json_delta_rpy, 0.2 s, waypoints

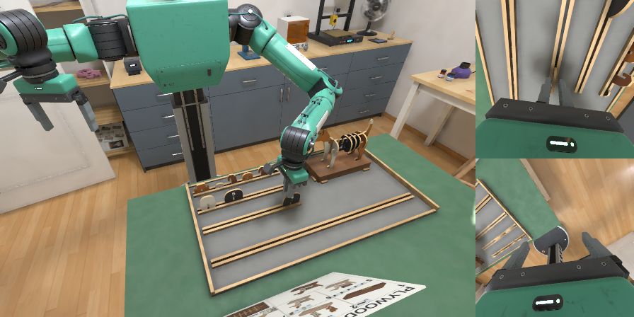R 427 -349 390, -1 0 -100, -39 -92 0, 110. L 579 209 92, 0 0 -100, -100 -1 0, 17. Base. Camera 1040 -106 687, -74 23 -64, 32 95 -3

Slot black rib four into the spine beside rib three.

{"right": {"position": {"x": -0.1, "y": 0.1, "z": 0.1}}, "left": {"position": {"x": 0.3, "y": 0.2, "z": -1.9}}}
